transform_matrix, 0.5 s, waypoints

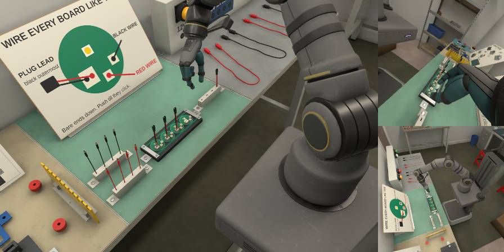R 439 -76 124, -29 3 -96, -3 100 4, 13, tips 13 21 105, 13 58 105, 5 36 62. Base. Camera 18 404 635, 47 -49 -73, -75 -66 -4
matrix: -0.958 -0.031 -0.286 0.439 -0.041 0.999 0.026 -0.076 0.284 0.037 -0.958 0.124; gripper: 0.013; thumb: 0.013 0.021 0.105; index: 0.013 0.058 0.105; middle: 0.005 0.036 0.062
base: 0.000 0.000 0.000

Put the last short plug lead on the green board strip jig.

matrix: -0.734 -0.634 -0.244 0.446 -0.569 0.770 -0.289 -0.111 0.371 -0.073 -0.926 0.124; index: 0.012 0.058 0.105
